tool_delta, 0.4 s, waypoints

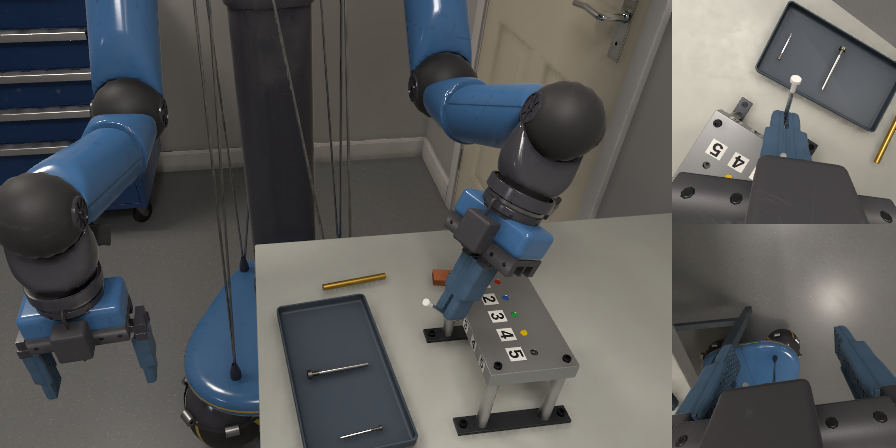R -257 517 387, 0 100 0, -98 0 -21, 94. L 136 447 430, -37 90 -22, -51 0 86, 2. Camera 595, 1 61 79, 100 -1 0

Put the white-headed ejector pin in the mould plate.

R500500500 L457439466513543483498
